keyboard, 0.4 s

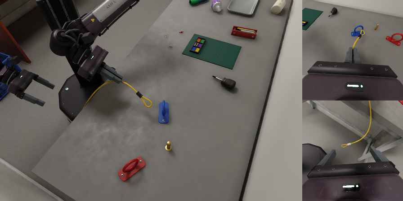R -460 648 493, 76 64 -15, 8 -32 -95, 110. L -138 526 458, 78 56 -27, -32 0 -95, 3. Camera 1419, -4 82 57, 100 5 0

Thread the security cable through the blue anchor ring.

L> x3
